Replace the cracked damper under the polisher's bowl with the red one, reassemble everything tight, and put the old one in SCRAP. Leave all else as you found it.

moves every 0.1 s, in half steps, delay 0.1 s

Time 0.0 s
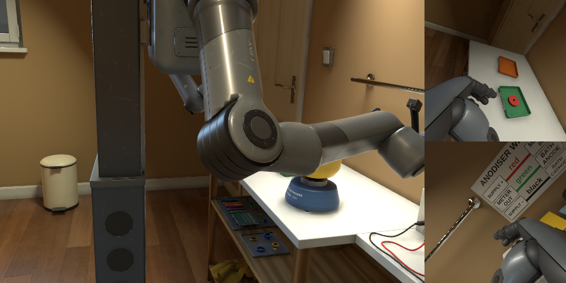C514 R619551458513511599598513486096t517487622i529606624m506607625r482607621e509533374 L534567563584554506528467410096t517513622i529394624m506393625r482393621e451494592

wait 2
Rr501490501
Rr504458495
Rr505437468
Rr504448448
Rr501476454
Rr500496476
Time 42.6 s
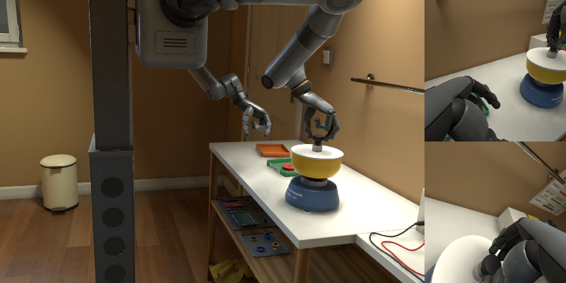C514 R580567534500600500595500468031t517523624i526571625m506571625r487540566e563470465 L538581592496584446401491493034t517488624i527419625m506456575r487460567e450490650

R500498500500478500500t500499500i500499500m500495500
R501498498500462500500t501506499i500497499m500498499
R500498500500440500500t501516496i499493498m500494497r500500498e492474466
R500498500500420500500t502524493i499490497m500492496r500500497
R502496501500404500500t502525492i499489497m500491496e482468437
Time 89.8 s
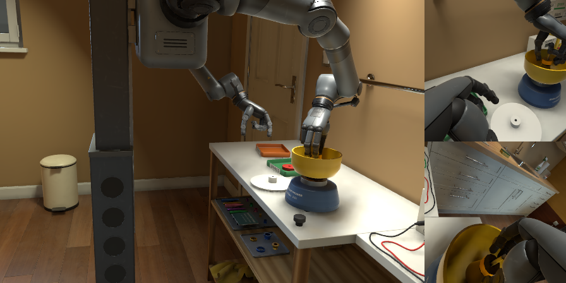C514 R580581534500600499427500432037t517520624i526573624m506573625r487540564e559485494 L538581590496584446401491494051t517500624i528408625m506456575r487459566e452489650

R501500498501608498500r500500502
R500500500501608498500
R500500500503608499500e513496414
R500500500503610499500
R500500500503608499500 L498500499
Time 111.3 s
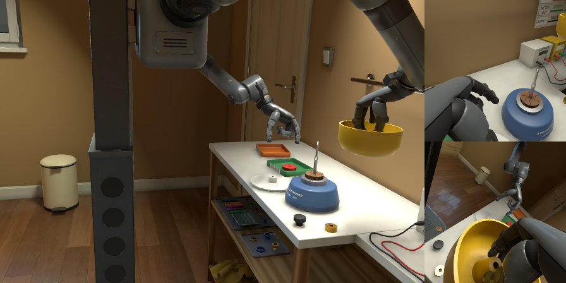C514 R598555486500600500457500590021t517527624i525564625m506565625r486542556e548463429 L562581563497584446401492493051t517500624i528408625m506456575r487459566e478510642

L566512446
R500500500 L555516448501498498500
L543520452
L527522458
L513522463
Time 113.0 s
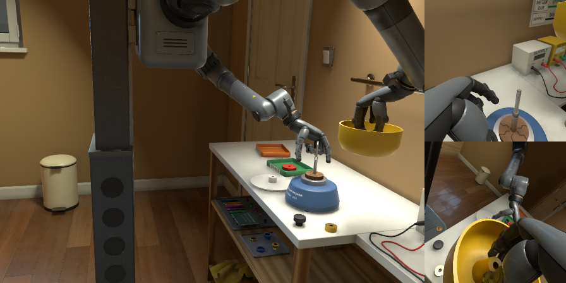C514 R598555487500600500457500590021t518527624i525564625m506565625r486542556e548463429 L579589544498585447401493492051t517500624i528408625m506456575r487459566e493523626

L499506497t500496500i500503500
L498516492
L497526483t500496500i500503500
L497534479t500496500i500503500e503520475
L499532480t500496500i500503500e503518475
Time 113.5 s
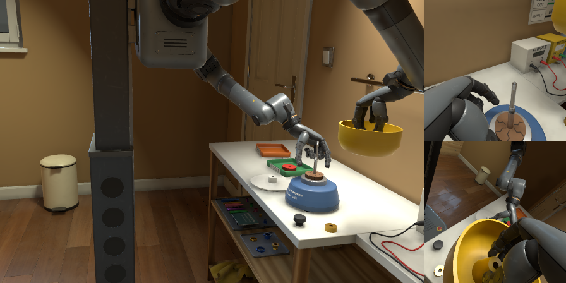C514 R598555487500600500457500590021t518527624i525564625m506565625r486542556e548463429 L579595540498585447401493492045t517495624i527412625m506456575r487459566e493526622

L500526483t500496500i500503500e500518478
L500518490t500496500i500503500e500512486
L499510494i500503500
Lt500497500i500503500
Li500503500
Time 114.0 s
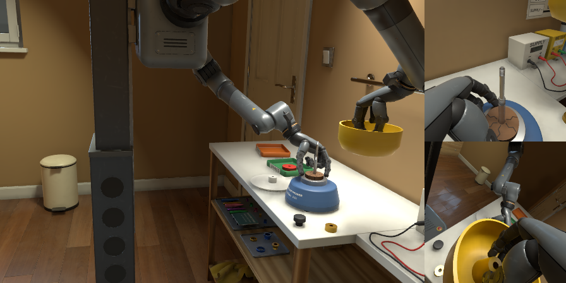C514 R598555487500600500457500590021t518527624i525564625m506565625r486542556e548463429 L579599538498585447401493492038t517491624i527416625m506456575r487459566e493529619

Lt500498500i500504500
Lt500497500i500504500
Li500504500
Lt500497500i500499500
L500496500t500499500i500503500
L498488499t500493500i499509499m500500498r500500499
L498472499t501488499i499515498m500500497r500500497
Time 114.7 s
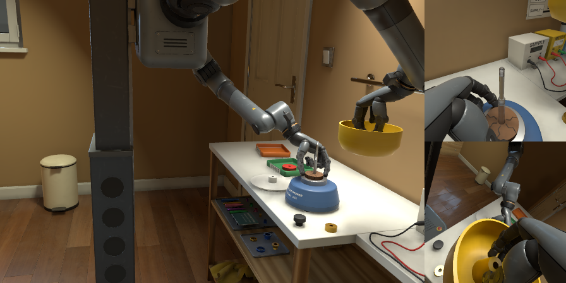C514 R598555487500600500457500590021t518527624i525564625m506565625r486542556e548463429 L579598538498585447401493492033t517487624i527419625m506456575r487459566e493529619

L500454500t501486498i499516497
L499434502t502485498i499518497m500500497r500500497
L497420501t502484498m500500497r500500497e513464531
L497414501m500500497e516458533
L497414501m500500497r500500497e516460530
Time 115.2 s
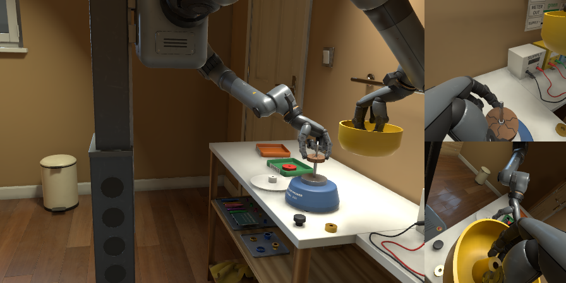C514 R598555487500600500457500590021t518527624i525564625m506565625r486542556e548463429 L579583538499585447401493492030t516485624i526421625m506456570r487459562e494523624

Re502494504 L499416502e514462526
L499420502500498500500t504484498m500500497r500499497e513464521
L499432509500494500500
Rt502524492 L496448519499490502500m500500497r500499498
L495472543499486502500
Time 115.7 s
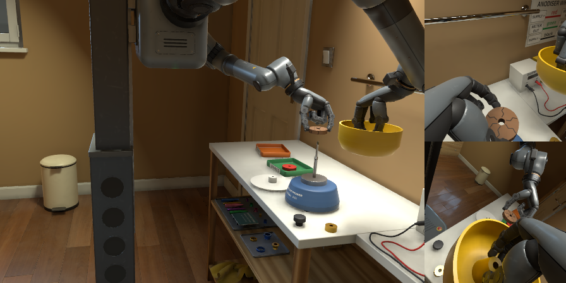C514 R598555487500600500457500590021t518527624i525564625m506565625r486542556e548462429 L579562539500585447401493489031t516486624i526421625m506456566r487458558e497514631

L492490568500484500500
L489504590500482500500t502484498m500499499r500499499e445482538
L489512601500480500500e440476539
L489514604500480500500e439474536
L491516605500480500500e440474531
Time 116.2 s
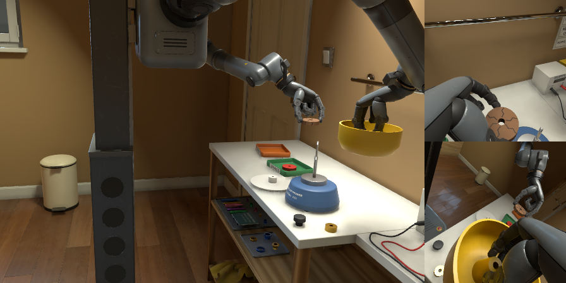C514 R598555487500600500457500590021t517527624i525564625m506565625r486542556e548462429 L577561561509585447404493472031t516486624i526421625m506455564r486457556e486509640

L490516603500480500500e443474526
L490520603500480500500e446474522
L489528601500480500500e451480515
L489534601500480500500e454486510
L487538600500480500500e458494505
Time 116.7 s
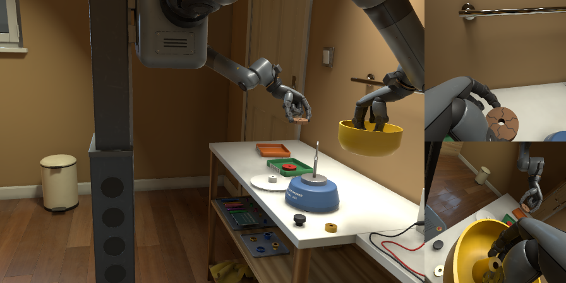C514 R598555487500600500457500590021t517527624i525564625m506565625r486542556e548462429 L574567589519584450411493454031t516486624i526421625m506455564r486457556e470502647

L488542599500480500500e463500501
L489544597500480500500e467504499
L489544597500480500500e471508497
L488544596500480500500e476510496
L487544597500478500500t504484498e480514494
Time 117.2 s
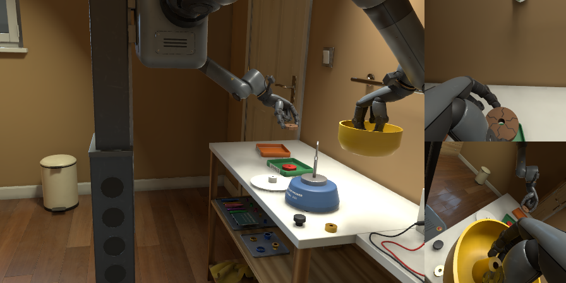C514 R598555487500600500457500590021t517527624i525564625m506565625r486542556e548462429 L571580619529584454422492437031t516486624i526421625m506455564r486457556e459502647

L488544596500478500500
L488544596500480500500
L488544596502480501500
L488544596502480501500
L489544597501480498500
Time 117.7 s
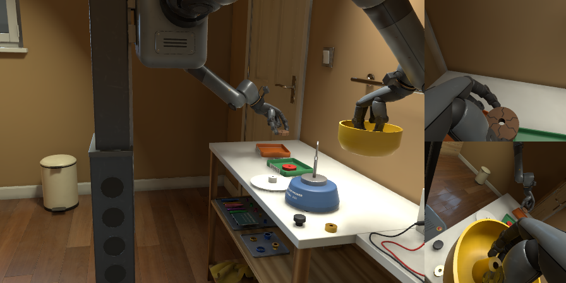C514 R598555487500600500457500590021t517527624i525564625m506565625r486542556e548462429 L569591643536585460435492425031t517486624i526421625m506455564r486457556e456506645

L488544596501480498500
L489544594500478500500e516528487
L489544590500478500500e525526485
L491542574502482501500e524532480
Rt502524492m500485493 L493540553502484501500e520534478
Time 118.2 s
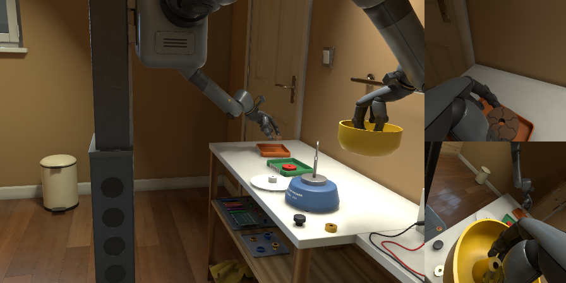C514 R598555487500600500457500590021t517527624i525564625m506565625r486542556e548462429 L566604671543584468451493413031t517486624i526421625m506455564r486457556e461516640

L497530529500488500500
L498518511500492500500
L499508502
hold
hold
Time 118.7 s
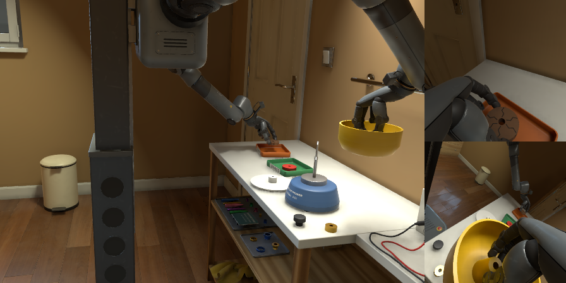C514 R598555487500600500457500590021t517526624i525564625m506565625r486542556e548462429 L565609675545584471457493410031t517486624i526421625m506455564r486457556e463520637

hold
hold
L500498500
hold
L500498500
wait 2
L501508498501500498500
L499518497
L498530496501500498500
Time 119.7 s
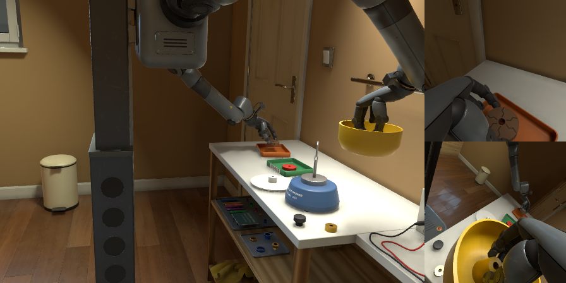C514 R598555487500600500457500590021t517526624i525564625m506565625r486542556e548462429 L566610675546584472457493410031t517486624i526421625m506455564r486457556e463521636

L498536499502500497500
L498538499
L498530499501498498500
L499516497
L498510499
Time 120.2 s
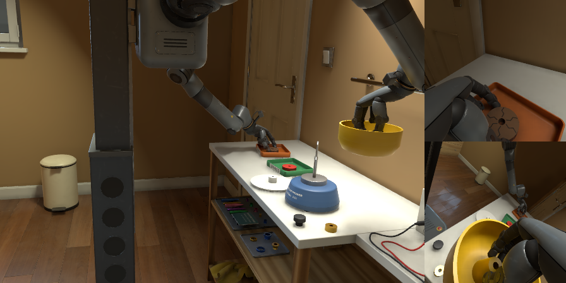C514 R598555487500600500457500590021t517526624i525564625m506565625r486542556e548462429 L566618674547584473457495410031t517486624i526421625m506455564r486457556e467529629

hold
Lt500484497
hold
hold
Lt500488499i499512499
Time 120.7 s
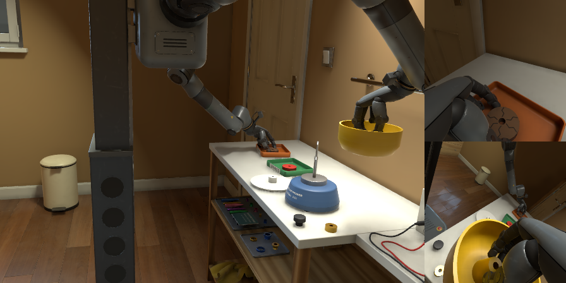C514 R598555487500600500457500590021t517526624i525564625m506565625r486542556e548462429 L565618675547584472457495410031t518486623i526421625m506455564r486457556e468530628

Lt500496500i500504500
Lt500501500i500499500
Lt500502500
L501498498t500502500i500499500
L499490497t499503500i500499500
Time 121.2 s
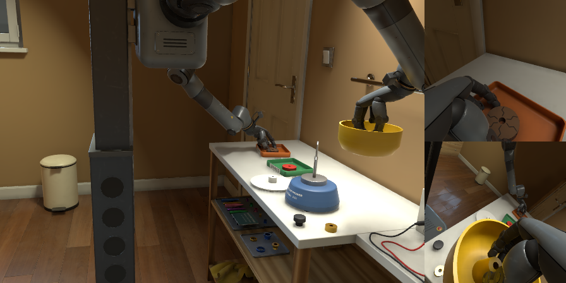C514 R598555487500600500457500590021t517526624i525564625m506565625r486542556e548462429 L565618675547584473457495410034t519487623i527419625m506455564r486457556e468530628

L500472500t499506500i500495500m500500502r500501502
L500458500501502498500t499511500i501490500m500501505r500501505
L502452487500506500500t499510500i501490500m500500506r500503507
L505450472500510500500m500500506r500502507
L508458450500516500500m500500506r500501505
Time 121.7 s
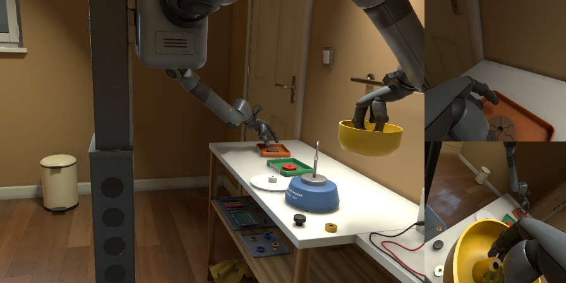C514 R598555487500600500457500590021t517526624i525564625m506565625r486542556e548462429 L566609672547584472454495411050t518499623i528409625m506456569r487459562e462525633

L513468429499522502500t499501500r500500503
L516474416499528502500e496466524
L518480410500530500500m500500501r500500501e505470521
L516486409500532500500m500500501e509478516
L517492408500532500500
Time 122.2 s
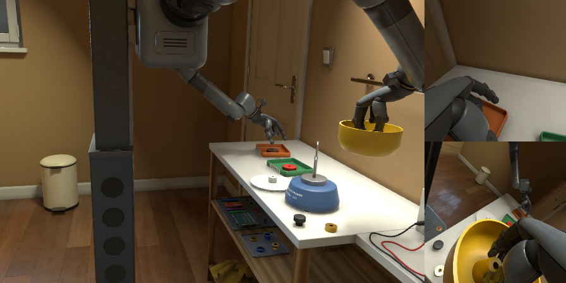C514 R598555487500600500457500590021t517526624i525564625m506565625r486542556e548462429 L569602651538584462435495424052t517500623i528407625m506456574r487460566e459517640

L517500408499530502500
L517506408499530502500
L517510412500530500500
L516512416500528500500
L512514433501522503500
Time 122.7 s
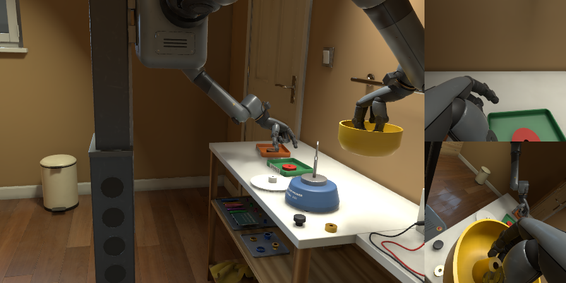C514 R598555487500600500457500590021t517526624i525564625m506565625r486542556e548462429 L573603626525585453416494445052t517500623i528407625m506456575r487460567e465515641

L509514451499516502500
L504512473500508500500
L501510491
hold
hold
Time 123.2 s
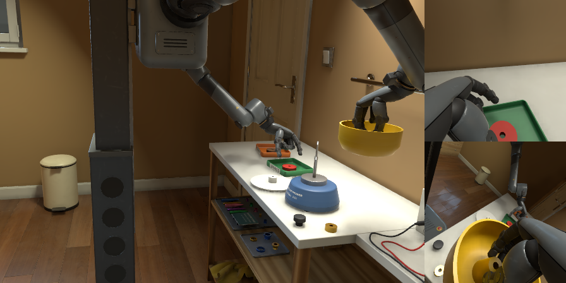C514 R598555487500600500457500590021t517526624i525564625m506565625r486542556e548462429 L575607617519585451412493454052t517500623i528407625m506456575r487460567e470517639

hold
hold
L498500499500498500500
L498500499500492500500
L497500498498484499500
L495502497498478499500
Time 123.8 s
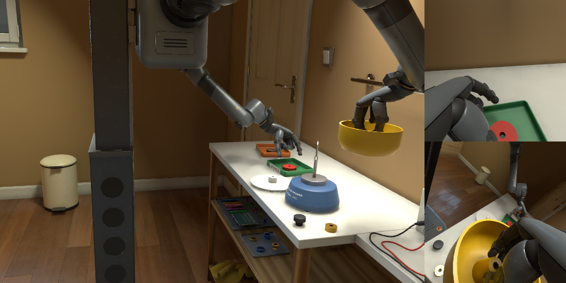C514 R598555487500600500457500590021t517526624i525564625m506565625r486542556e548462429 L575607617522585452414493450052t517500623i528407625m506456575r487460567e469518638

L493502495499476502500e476524481
L495502497499476502500e481520485
L497500498500482500500
L498500499500488500500
hold
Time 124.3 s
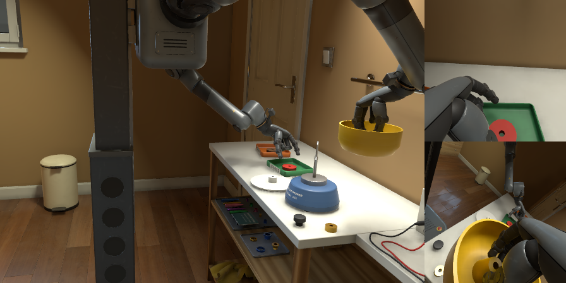C514 R598555487500600500457500590021t517526624i525564625m506565625r486542556e548462429 L574607616530585456425493434052t517500623i528407625m506456575r487460567e463524634

L498500499
hold
hold
L501508498500502500500t500496500i500502500
L501518498500506500500t500494500i500504500
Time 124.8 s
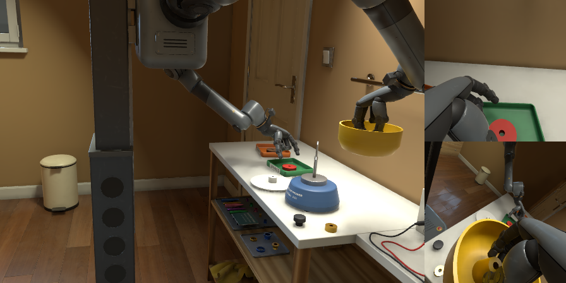C514 R598555487500600500457500590021t517526624i525564625m506565625r486542556e548462429 L574608616531584456426493434052t517500623i528408625m506456575r487460567e463525633

L501530498501510498500
L503540499501510498500t500495500i500504500
L501540498500508500500t500495500i500504500
L501530498500506500500t500495500i500504500
Rt504524492i499488496 L500520500t500496500i500504500
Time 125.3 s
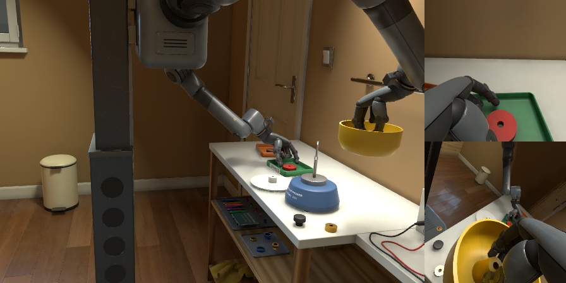C514 R598555487500600500457500590021t517526624i525564625m506565625r486542556e548462429 L574616615528584454421493440041t517492623i527414625m506456575r487460567e465529629

L499510502t500497500i500504500
L498504499t500497500i500504500
Lt500497500i500504500
Li500505500
Lt500497500i500500499
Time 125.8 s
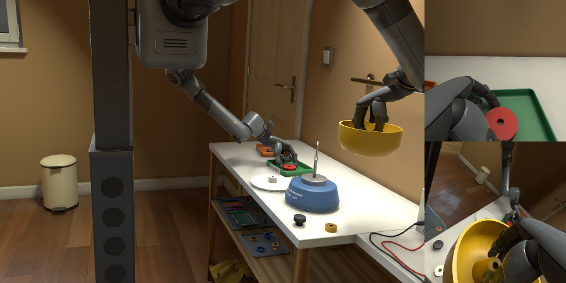C514 R598555487500600500457500590021t518526624i525564625m506565625r486542556e548462429 L574619615528584454420493440034t517488623i527419625m506456575r487460567e466531627

Lt500498500i500503499
Lt500492499i499509499m500500497r500500498
L499496502t501486499i499516499r500500497
L499488502i499515498m500500497
L500474500t502483498i499516497m500500497r500500497
Rt502524492 L501458496i499516497m500500497r500500497
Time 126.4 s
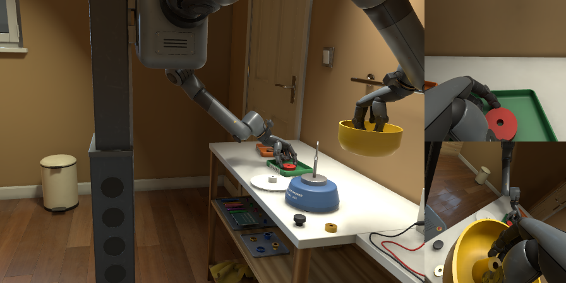C514 R598555487500600500457500590021t518526624i525564625m506565625r486542556e548462429 L574618615527585454420493440031t516486623i526422625m506456572r487460564e466530628

L501442491500504500500m500500497
L501430481500506500500m500500497r500500497
L504422466500508500500e505444542
L504420452500512500500t504483498m500500497r500499497e512442540
L505418443500514500500e515446535
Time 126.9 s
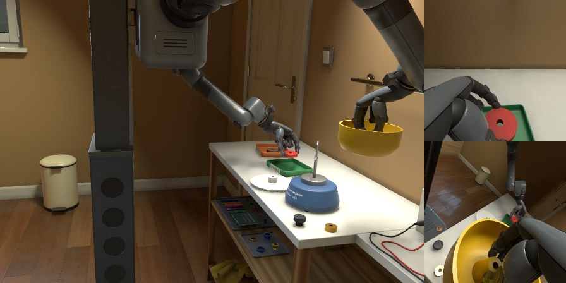C514 R598555487500600500457500590021t518526624i525564625m506565625r486542556e548462429 L574601611526585454418494443031t515486623i526422625m506456567r487460560e465519638

L504418437500516500500m500500497r500499498
L505418436500516500500
L505420436499516502500
L505418436499516502500m500499499r500499499
L504422435500516500500
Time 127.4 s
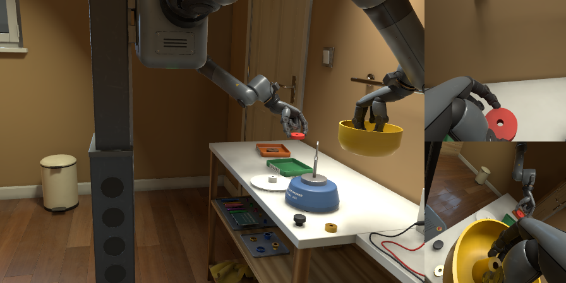C514 R598555487500600500457500590021t518526624i525564625m506565625r486542556e548462429 L576579594519585451411494454031t516486624i526422625m506456564r487459557e470506645

L503436432500516500500e532470507
L504452427498516499500e537484499
L505474421498516499500
Rt501524492 L506492414500516500500
L506502410500514500500
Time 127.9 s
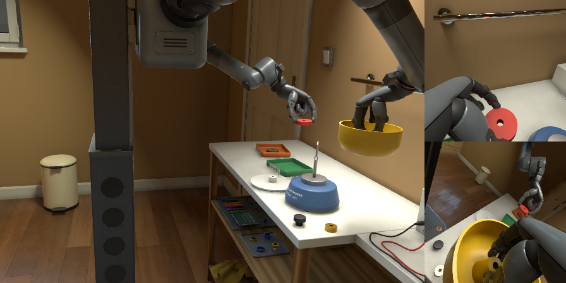C514 R598555487500600500457500590021t518526624i525564625m506565625r486542556e548462429 L577564572511584448405494469031t516486624i526422625m506455563r486458556e481503644

L504506409500514500500
L503508410500514500500e550530466
L505508411500514500500
L505508419500514500500
L503506429500512500500
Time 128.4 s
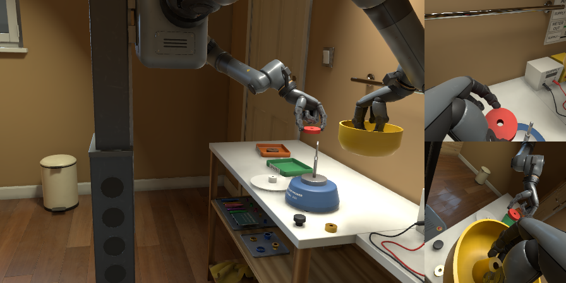C514 R598555487500600500457500590021t517526623i525563625m506565625r486542556e548462429 L578566550505585447402493481031t516486624i526422625m506455563r486458556e492510637

L502502448500508500500
L500502468498506499500
L500502486
L499500497500500500500
hold
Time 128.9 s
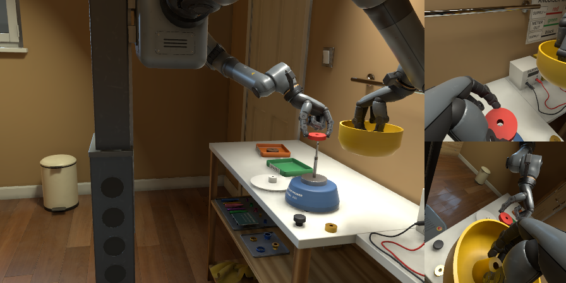C514 R598555487500600500457500590021t517526623i525563625m506565625r486542556e548462429 L579568537501584446401494489031t516486624i526422625m506455563r486458556e498514630

hold
L502502501
L502506501
L503518499
L503532499
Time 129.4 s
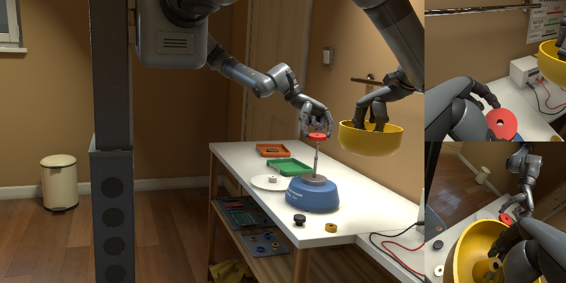C514 R598555487500600500457500590021t517526623i525563625m506565625r486542556e548462429 L579569537501585447401493488031t516486624i526422625m506455563r486458556e498515629

L500542500e495516489
L499544502e493518488
L500538500e493518488
Rt504524492m500484492 L500532500498498499500e492516490
L499524502
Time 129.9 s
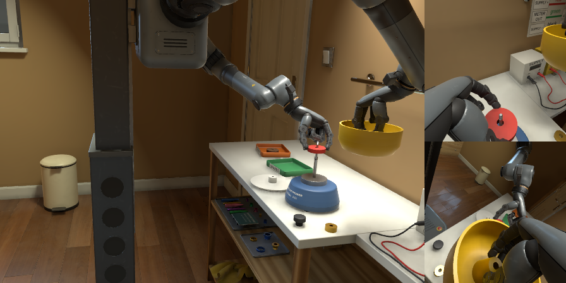C514 R598555487500600500457500590021t517526623i525563625m506565625r486542556e548462429 L579579537500585447401493488031t516486624i526422625m506455563r486458556e497519627

L499518502
L500512500
L500510500
hold
hold
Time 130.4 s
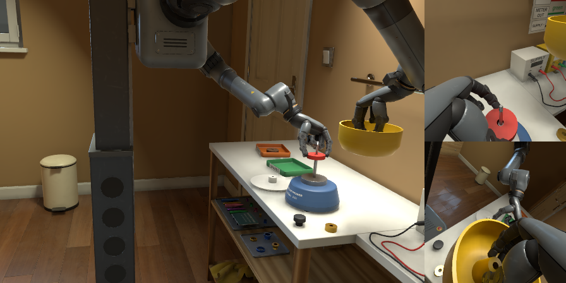C514 R598555487500600500457500590022t518526624i525563625m506565624r486542556e548462429 L579583537501584446401494488031t516486624i526422625m506455563r486458556e496522625

hold
hold
hold
L497498501
hold
hold
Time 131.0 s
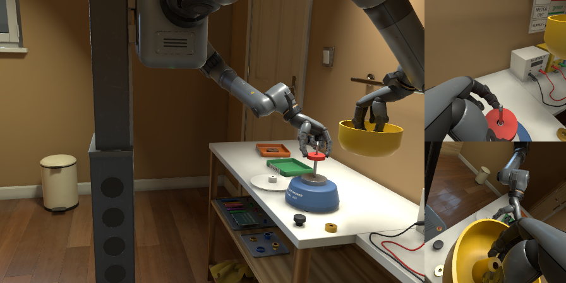C514 R598555487500600500457500590022t518526624i525563625m506565624r486542556e548462429 L579583537501584446401494488031t516486624i526422625m506455563r486458556e495522625

Rt501524493i499489497m500485493 L499506502
L499516502
L497532501
L499544502
L499548502
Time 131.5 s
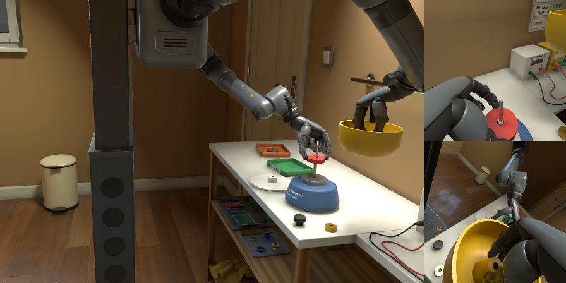C514 R598555487500600500457500590022t517526624i525563625m506565624r486542556e548462429 L579587537501584446401494488031t517486624i526422625m506455563r486458556e495524624

L499546502
Rt503525492 L499538502
L499528502
L499518502
L499510502
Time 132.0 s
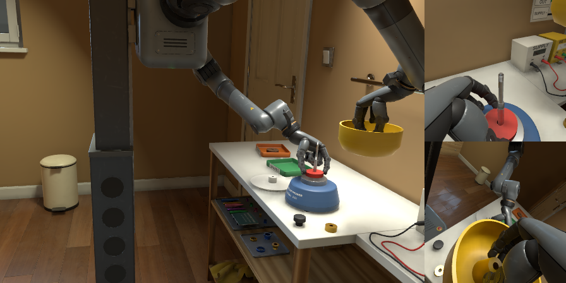C514 R598555487500600500457500590022t516526624i525563625m506565624r486542556e548462429 L579598537501584446401494488031t517486624i526422625m506455563r486458556e493529619

L499504502
hold
hold
Lt501492499i499508499
Lt499500500i500501500
Lt500501500i500499500
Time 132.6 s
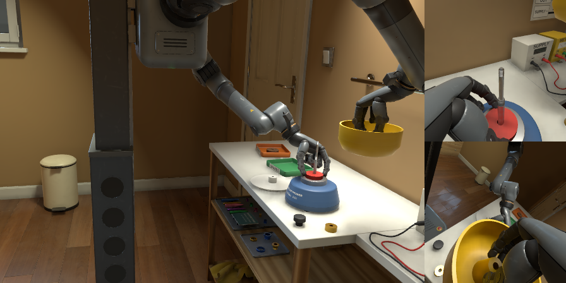C514 R598555487500600500457500590022t516526624i525563625m506565624r486542556e548462429 L579599537501584446401494488032t517486624i526421625m506455563r486458556e492529619

Lt500502500i500499500
L498496503t500502500i500499500
L498490506t500502500i500498500e505488511
L499478512t500507500i501493500m500501504r500501504e505482521
R499500502 L498468521t500506500m500502507r500502506
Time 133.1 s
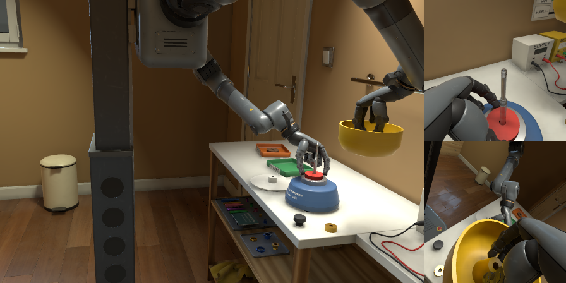C514 R598555487500600500457500590022t516526624i525563625m506565624r486542556e548462429 L579598539501584446401494488037t517489624i527418625m506455563r486458557e493528620

R495498511 L492464533i500496500m500502507r500502507
R489498526 L482464544m500500506r500501506
R478498550 L465472554500498500500m500499505r500500504
R470498572t504525492 L451482564500496500500
R466498586 L443490570499494502500r500500501e440468549
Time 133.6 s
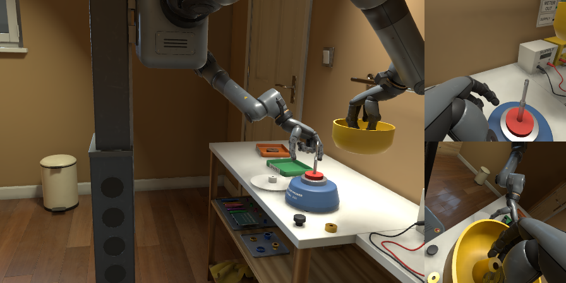C514 R594555497500600500457500590022t517526624i525563625m506565624r486542556e550461432 L572589552502584446401494486044t517495624i527412625m506456574r487460566e484520633

R461498592 L440496573499494502500m500500501r500500501
R460500594 L445508569501494503500
R463500593 L451522564
R465500587 L459538559499496502500
R470502576 L468552553499494502500
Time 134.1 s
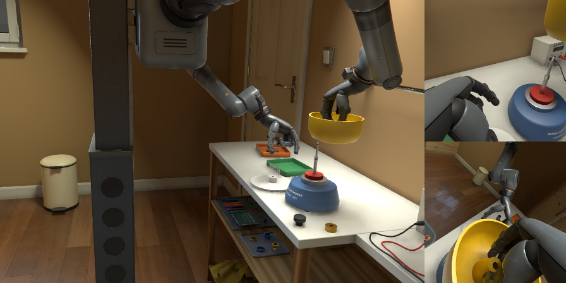C514 R585555520500600500457500590022t517526624i525563625m506565624r486542556e554461439 L559591569503585447402492482044t517495624i527412625m506456575r487460567e470514641

R474508560 L472560548500494500500
R482510544 L476558539500494500500
R489508526 L482550526
R493504514 L488540514502498501500
L495524504502498501500
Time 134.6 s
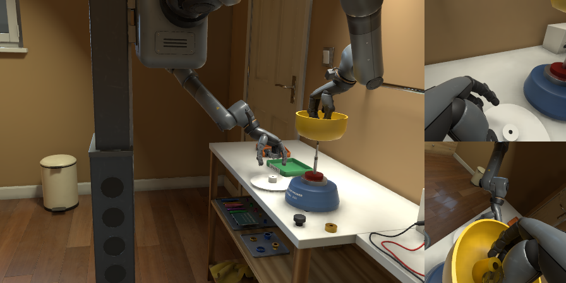C514 R579558533500600500457500590022t517526624i525563625m506565624r486542556e558462448 L552607579505584447403491477044t517495624i527412625m506456575r487460567e459520637

R500500500 L499512497
L501506496
hold
hold
hold
R500504500
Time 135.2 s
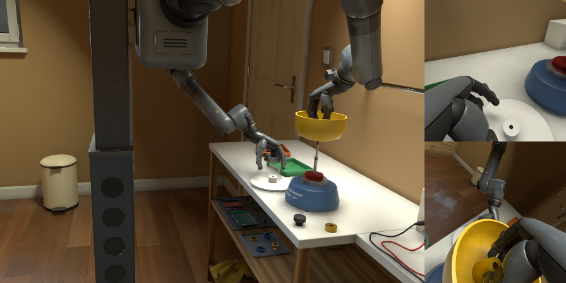C514 R580558533500600500457500590022t517526624i525563625m506565624r486542556e558463448 L552608579505585447403491477044t517495624i527412625m506456575r487460567e459522636

R500510500
R500522500
R500534500
R497542501e507524515
R498544499
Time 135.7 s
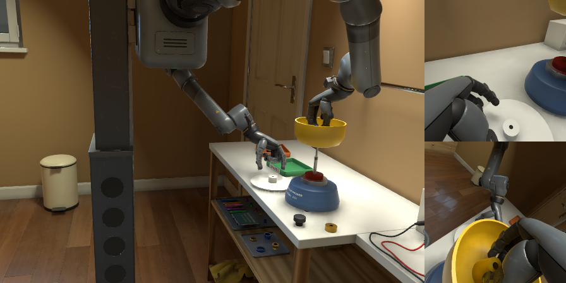C514 R579565533500600500457500590022t517526624i525563625m506565624r486542556e560467450 L552608579505585447403491477044t517495624i527412625m506456575r487460567e459522636

R500538500
R500532500
R500522500
R500516500
R498510499
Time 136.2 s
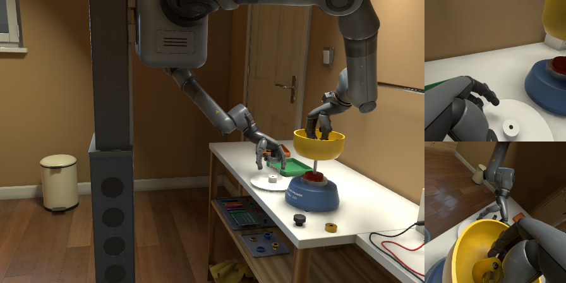C514 R580574533500600500457500590022t517526624i525563625m506565624r486542556e560473452 L552608579505585447403491477044t517495624i527412625m506456575r487460567e459522636

R498506499
R500502500
hold
hold
R500508500
R500520500
